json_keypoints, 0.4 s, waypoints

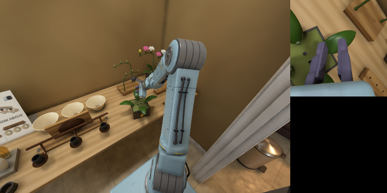R 567 -185 208, 73 28 -63, 67 -51 54, 18. Camera 9 136 695, 61 -43 -66, -58 -82 0
{"arm": {"points": [479.8, -218.3, 283.6, 554.1, -174.7, 197.8, 579.8, -194.3, 218.8]}}

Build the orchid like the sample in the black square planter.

{"arm": {"points": [566.5, -237.6, 247.8, 652.8, -184.1, 181.1, 671.4, -216.6, 190.2]}}
